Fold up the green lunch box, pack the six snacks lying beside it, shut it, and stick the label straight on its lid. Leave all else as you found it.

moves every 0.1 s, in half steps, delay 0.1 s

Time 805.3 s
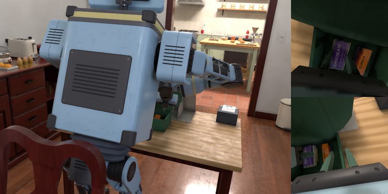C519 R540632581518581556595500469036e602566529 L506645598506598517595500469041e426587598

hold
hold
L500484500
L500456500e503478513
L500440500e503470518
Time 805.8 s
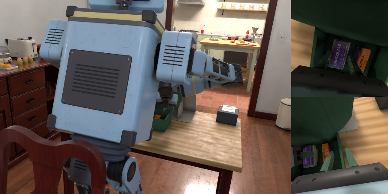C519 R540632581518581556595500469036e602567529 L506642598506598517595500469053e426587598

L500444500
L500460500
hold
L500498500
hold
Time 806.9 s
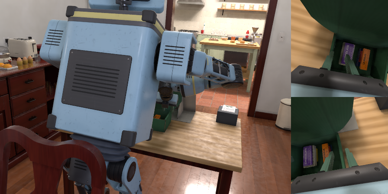C519 R540632581518581556595500469036e602567529 L493631598514589544595500469036e413583601

L487498501e487496501
hold
hold
R503534513 L505534512
R507566525 L507566525
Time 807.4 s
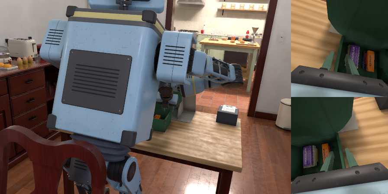C519 R540632581518581556595500469036e602567529 L487631598518581556595500469036e407583601

R511570528500500500500e486526504 L508570529
R509552526 L509554526
R504528516 L504530514
R501510502
L499500502
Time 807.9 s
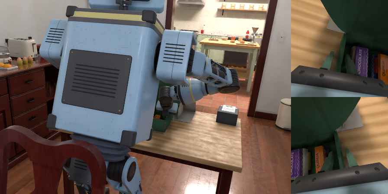C519 R542646587518581556595500469036e599573530 L490646604518581556595500469036e407588598

hold
R500500500500500500464 L500500500500500500464
hold
hold
hold
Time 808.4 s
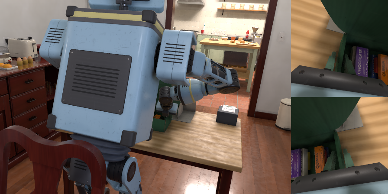C519 R542646587518581556595500469018e599573530 L490646604518581556595500469018e407588598

hold
hold
R498496499 L498496501
R489476501 L488476505e491480510
R478456504500502500500 L477456508501502502500
R467462505500504500500 L468462512
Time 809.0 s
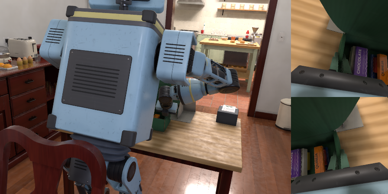C519 R541644587518581556595500469009e599572531 L489644604519581556595499469009e406586599

R462480504500504500500 L461482512500504500500
R465492505e473508530 L466492511
R472498504500502500500e479504523 L473498509
R485500502 L486500504
L495498503501500502500
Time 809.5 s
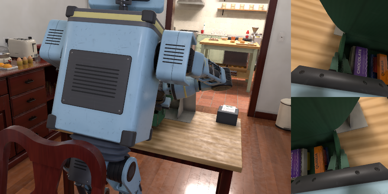C519 R532639588520581555594500466009e593573538 L480638607521581555594499466009e396581599

hold
hold
hold
B500497502
B499493506
B498488510
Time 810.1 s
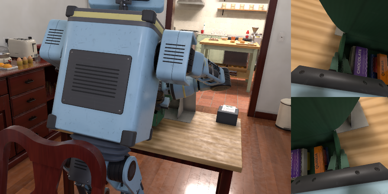C519 R531639589520581555594500466009e592573538 L479638607520581555594500466009e395581599

B497483514
B497479518
B496476521
B496472524
B495469526
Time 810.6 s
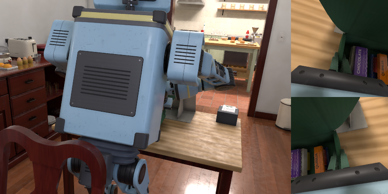C519 R535639587517581556596500471009e598573540 L482638603517581556596500471009e398581589

B495467528
B495465530
B495464531
B495463531
B495464531
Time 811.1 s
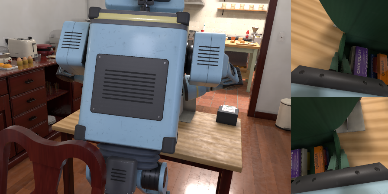C519 R541639585510581558598500482009e610573546 L487638595511581558598500482009e405581572

B495465530
B495466529
B496468527
B496471525
B496474522
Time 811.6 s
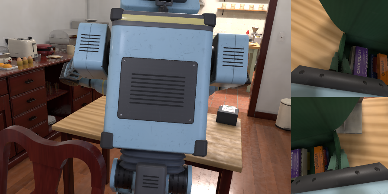C519 R548639583504581559600500494009e620573552 L493638587504581559600500493009e414581555

B496478519
B497482516
B498486512
B499491508
B499496504
